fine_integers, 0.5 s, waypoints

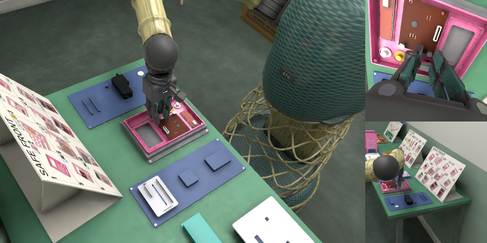R 642 -116 45, 0 0 -100, 100 -3 0, 24. Camera 1017 394 799, -43 -46 -78, -79 60 8
64165,-11592,4460,22541,21875,7,2386

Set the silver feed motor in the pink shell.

64171,-11580,3782,22552,21883,10,1416
